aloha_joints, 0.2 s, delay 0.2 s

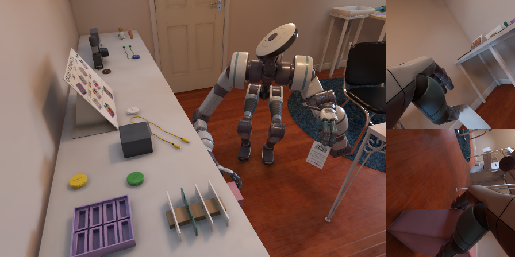R joints 40 32 -15 106 77 -64 -126, 626 -149 193, 58 34 -74, -51 86 0, 113, tips 22 -8 153, 30 126 155, 6 125 154. L joints 75 31 -4 141 15 -88 26, 772 265 753, 64 3 -77, -77 -3 -64, 43, tips 21 -26 153, 30 -90 154, 6 -90 154. Torso joints 18. Base. Camera 1784 -44 1448, -79 -23 -56, -26 96 -2
[1.314, 0.549, -0.063, 2.459, 0.260, -1.532, 0.459, 0.37, 0.021, -0.026, 0.153, 0.030, -0.090, 0.154, 0.006, -0.090, 0.154, 0.705, 0.559, -0.260, 1.857, 1.348, -1.121, -2.203, 0.95, 0.022, -0.008, 0.153, 0.030, 0.126, 0.155, 0.006, 0.125, 0.154, 0.018, 0.000, 0.000, 0.000]

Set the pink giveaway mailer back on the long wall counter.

[1.314, 0.549, -0.062, 2.459, 0.261, -1.532, 0.460, 0.36, 0.021, -0.027, 0.153, 0.030, -0.089, 0.154, 0.006, -0.089, 0.154, 0.704, 0.559, -0.260, 1.858, 1.348, -1.121, -2.202, 0.82, 0.022, 0.000, 0.153, 0.030, 0.119, 0.155, 0.006, 0.116, 0.154, 0.018, 0.000, 0.000, 0.000]
